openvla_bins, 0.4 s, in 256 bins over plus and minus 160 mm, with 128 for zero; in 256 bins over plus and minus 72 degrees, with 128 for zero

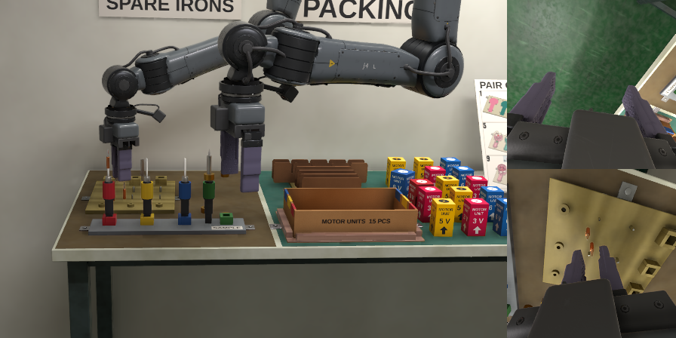R -299 11 1627, -3 96 27, -52 -24 82, 22. L -23 10 1159, -3 96 27, -33 -26 91, 94. Base. Camera 528, 3 -96 -27

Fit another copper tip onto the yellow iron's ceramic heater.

128 138 131 128 128 128 61 128 128 128 128 128 128 255 128 128 128
